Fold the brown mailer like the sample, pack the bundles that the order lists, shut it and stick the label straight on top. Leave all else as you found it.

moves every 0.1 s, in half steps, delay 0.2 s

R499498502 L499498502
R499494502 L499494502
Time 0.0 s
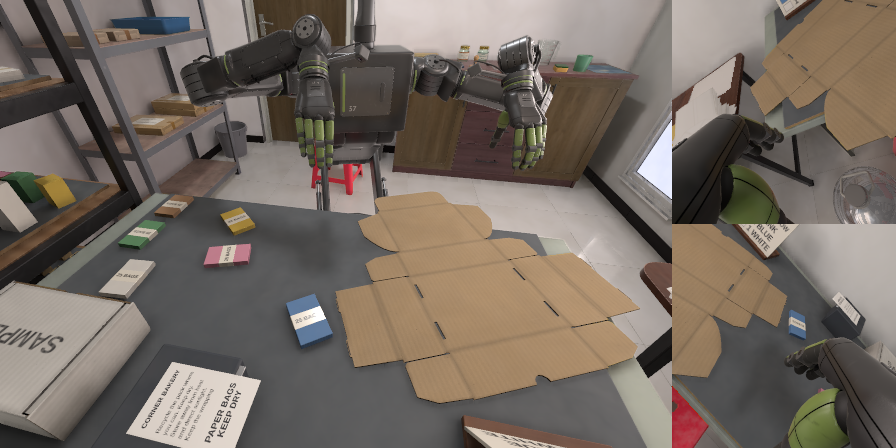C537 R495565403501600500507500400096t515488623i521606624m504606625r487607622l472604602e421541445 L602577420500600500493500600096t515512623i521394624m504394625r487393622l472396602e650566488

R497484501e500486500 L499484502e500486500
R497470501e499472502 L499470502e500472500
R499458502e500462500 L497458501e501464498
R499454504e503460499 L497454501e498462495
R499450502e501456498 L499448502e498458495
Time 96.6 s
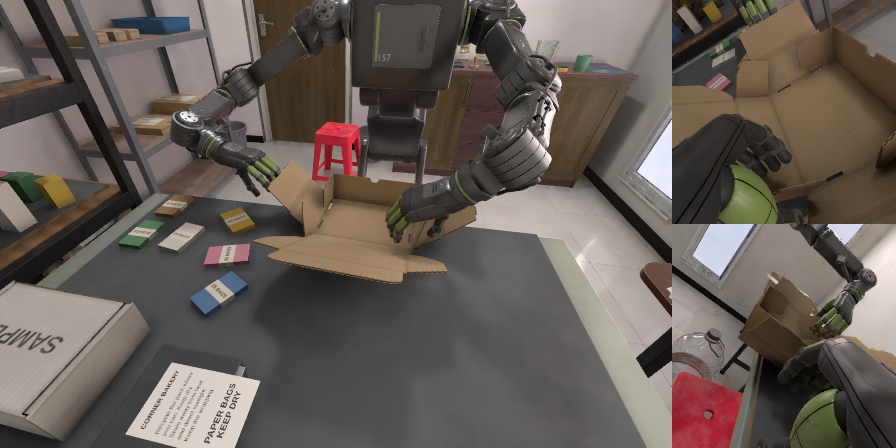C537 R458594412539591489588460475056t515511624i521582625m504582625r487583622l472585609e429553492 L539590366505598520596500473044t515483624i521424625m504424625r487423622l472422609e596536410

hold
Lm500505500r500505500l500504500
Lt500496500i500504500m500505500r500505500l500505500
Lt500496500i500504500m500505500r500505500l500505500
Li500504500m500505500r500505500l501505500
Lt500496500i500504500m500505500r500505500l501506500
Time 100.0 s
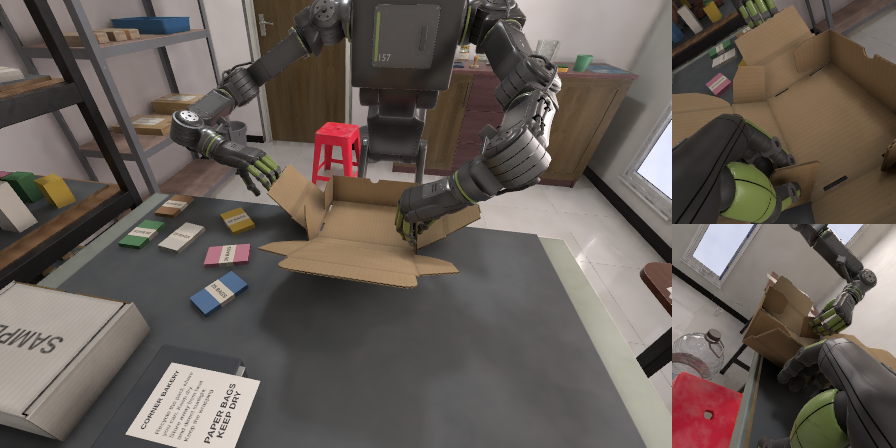C537 R459593411539592489588460475055t515511624i521582625m504582625r487583622l472585609e429553492 L539590366505598520596500473000t517460624i524447625m504449626r488450621l472451610e597536410

R533466494 L514502529476500506500
R524474494 L513506538469500507500e597526517
R513486499 L514512540467500508500
R506494502499500497500m500501500 L514518540468500509500t500475489i496515493m501509495
L512526539468500509500
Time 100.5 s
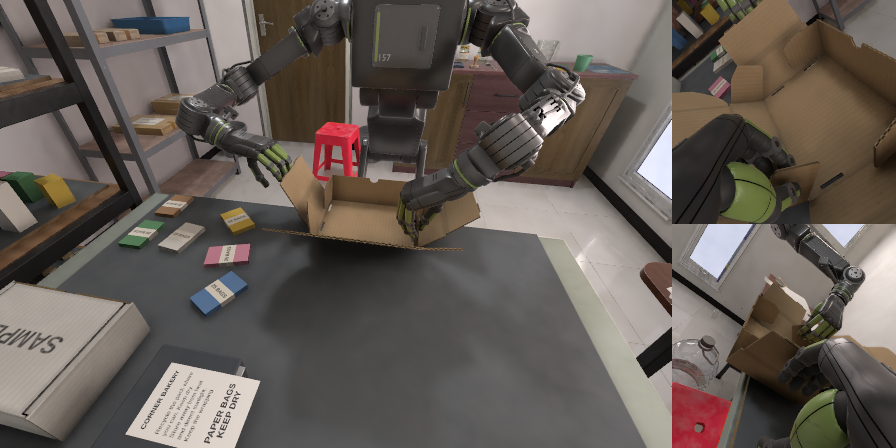C537 R466586409539592489588460475055t515511624i521582625m504582625r487583622l472585609e429552491 L540591371501600500596499473000t517460624i524448625m504449625r488450621l472451610e619543414

R502498501500500500500 L513532538471500508500
L512530529478500506500
L511526520486500503500
L508522512
L506518507501498498500t502474488i497515492m500507497r500501500l501501499
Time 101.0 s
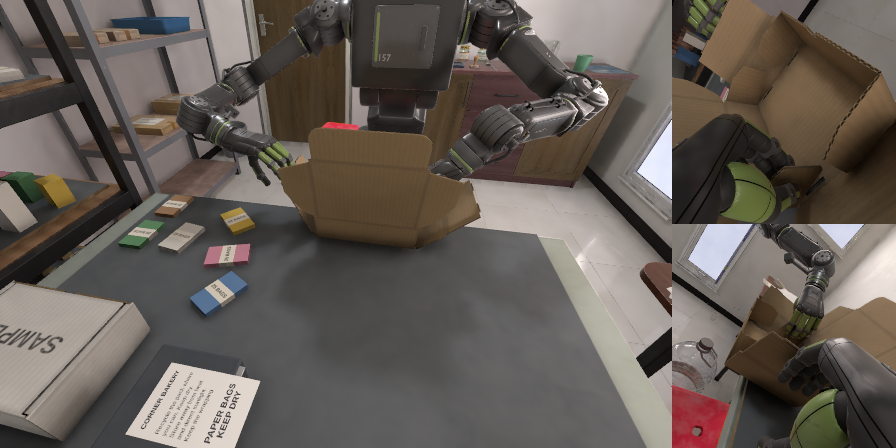C537 R466585409539591489588459475056t515511624i521582625m504582625r487583622l472585609e429552491 L542595378492596473596500473000t516461624i523448625m504450624r488450621l472451610e633548421

hold
R502498501
L505512504i493514492m501506498
hold
hold
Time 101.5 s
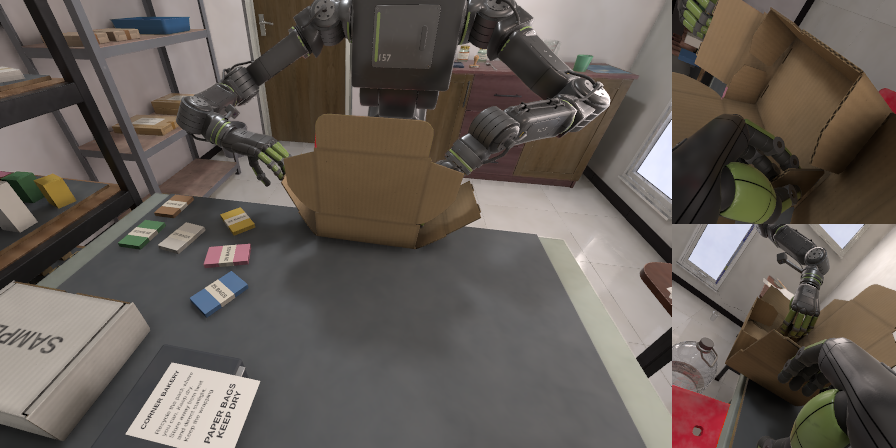C537 R466585409539591489588459475056t515511624i521582625m504582625r487583622l472585609e429552491 L542596379492595470596500474000t516462624i526450624m504450624r488450621l473451609e634548422

Lt504473488i500513494
Li502512495r500502499l502501500
L504510500503500499500
L508512501498500499500t504474488i500514493l501501500
L512514503493500501500i498516492
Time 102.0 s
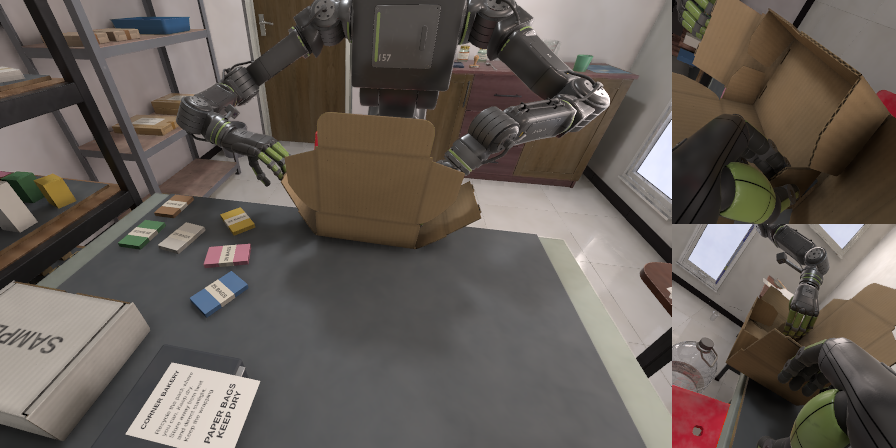C537 R466585409539591489588459475056t515511624i521582625m504582625r487583622l472585609e429552491 L542596380492595470596500473000t515460624i521448625m505449625r488450621l473451609e634548422

L514516503491500501500
L514516502493498501500i500514493
L511514500496498500500i502513494
hold
Li499514493l500499500
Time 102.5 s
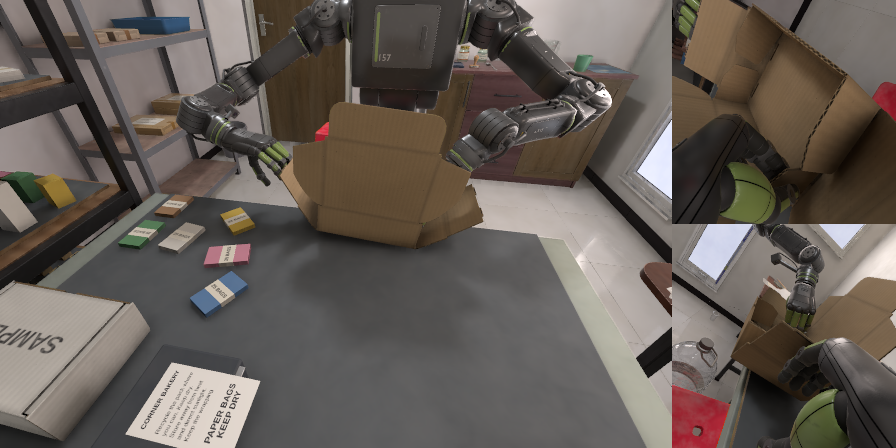C537 R466585409539591489588459475056t515511624i521582625m504583625r487583622l472585609e429552491 L544597380490592463596500473000t515461624i521448624m505449625r488450621l473452609e638549424

L505510498
L505510498503500497500
L503510499502500490500
L497510501500498483500
L495510502499498480500i497514493m500506498r500501500l500501500
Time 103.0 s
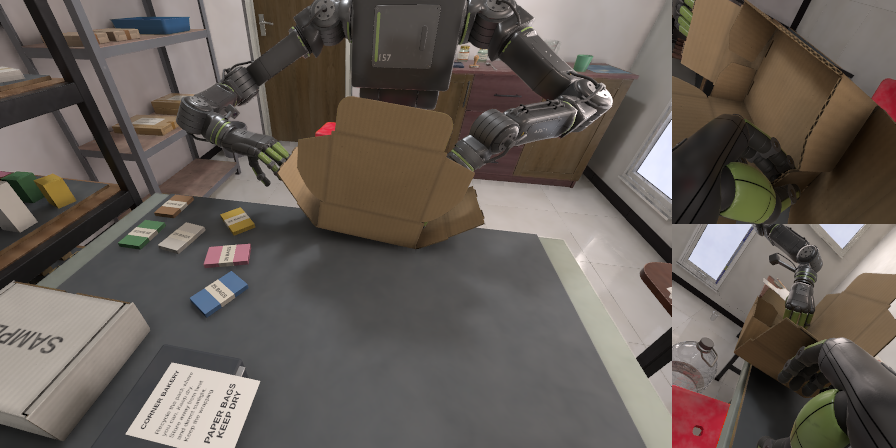C537 R466585409539591489588459475056t515511624i521582625m504583625r487583622l472585609e429552491 L544597380490592462596499473000t515461624i523448624m505449624r488450621l473451609e637549424

L495508502499500480500
L499508502499500487500
hold
hold
L504508500503500497500
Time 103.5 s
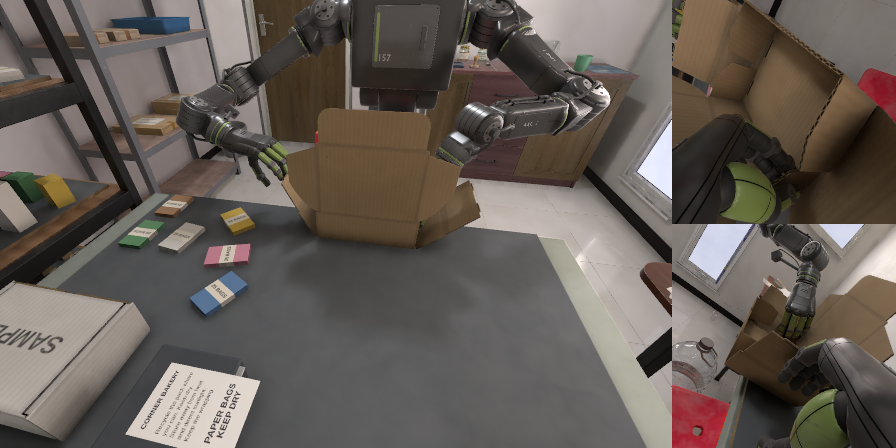C537 R466585409539591489588459475056t515511624i521582625m504582625r487583622l472585609e429552491 L543597380502591459595486473000t516461624i523449624m505449624r488450621l473452609e633547421

R504496500
R517488490500496504500 Lt504473487i496515492r500502499
R534476479501492507500e505490465
R557466471502492512500
R573464469503492514500 Li493516492m500504499
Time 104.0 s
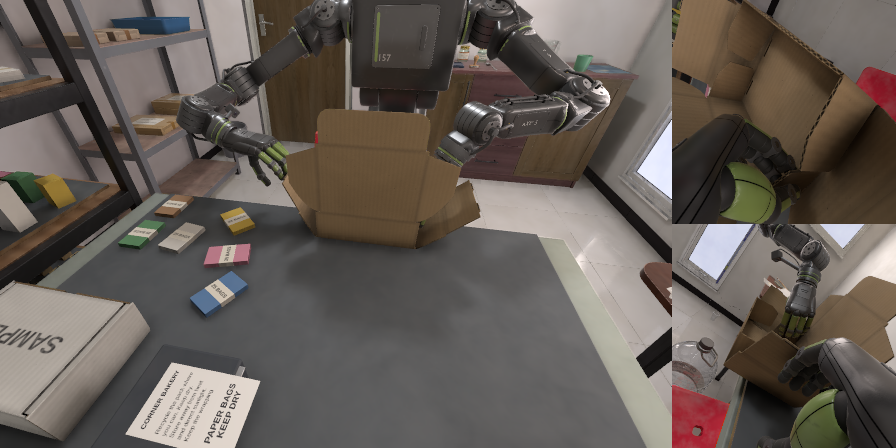C537 R468584408538592490589461477056t515511624i521582625m504582625r487583622l472585609e430551487 L543597380502591459595486473000t516462624i526450624m505450624r487450621l473452609e633547420

R580474474505494515500
R577486481503498514500
R570504487501500513500 Lt505472487i498514493r501502499l500499500
R563518489503502514500 Li499513493
R553534491503500514500 Li500512494
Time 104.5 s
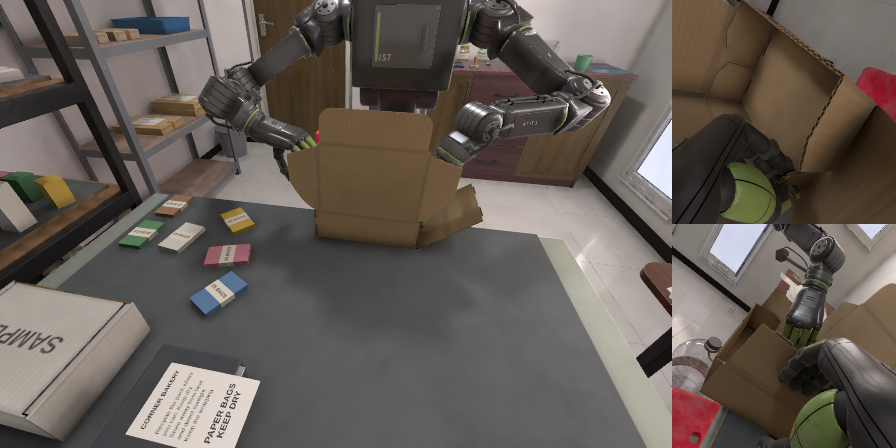C537 R486578401526596494594473481055t515511624i521582625m504582625r487583622l472585609e434551476 L543597380502591460595486473000t515462624i521449624m505450625r487450621l473452609e633547421

R542542493501500513500
R527540496502500512500i500505500 Li497515492r500501500l500501500
R516530498503500508500 Li500513494
R504516500i500504500
Ri500501500
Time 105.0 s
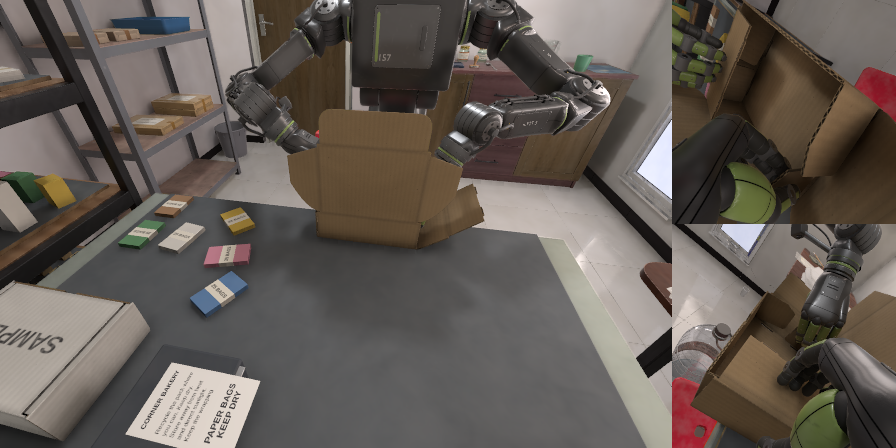C537 R496587399515599497597485480055t515511624i521582625m504581625r487583622l472585609e439553471 L543597380502591460595486473000t515461624i520449624m505450625r488451621l473452609e633547420

R499506502i500499500m500503502
hold
Rm500503502
hold
Rm500503501
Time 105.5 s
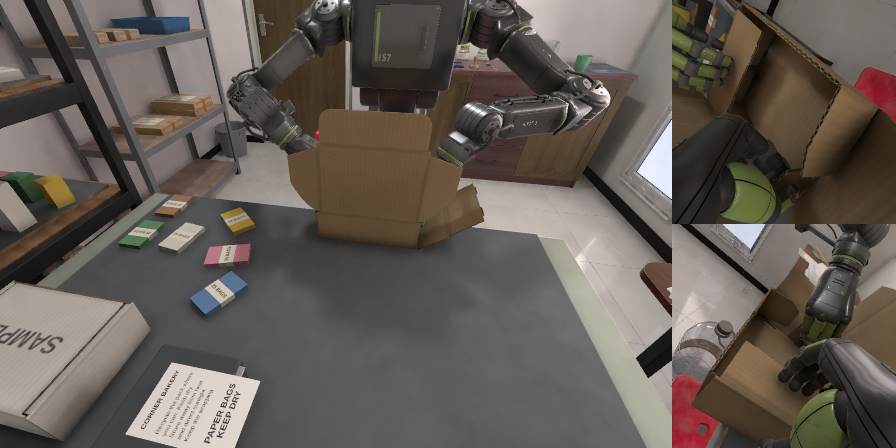C537 R497588399515599497597485480056t515511624i521583625m504581625r487583622l472585609e439554471 L543597380502591460595486473000t515461624i518448624m505450625r488451621l473452609e633547420

R499504502501500503500
R500508496
R500514489500500504500
R497522481501502507500
R495526481503502510500m499500501
